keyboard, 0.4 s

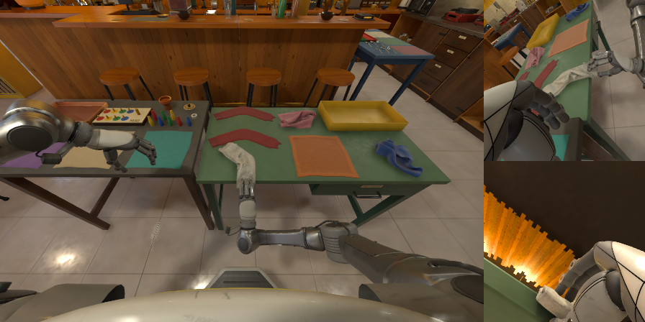R 11 620 380, 0 8 100, 0 -100 8, 28, tips 15 27 134, 25 71 136, 7 72 135, -11 71 131. L -341 415 330, 0 100 0, -87 0 -50, 69, tips 12 -8 134, 25 -94 135, 7 -93 135, -11 -94 131. Base. Head 0 50. Camera 1415, 0 77 64, 100 0 0

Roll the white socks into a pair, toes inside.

R> d1 r4 s1 k1 x14 thumb 1 5 1 index 0 -6 0 middle 0 -6 0 ring 0 -6 0
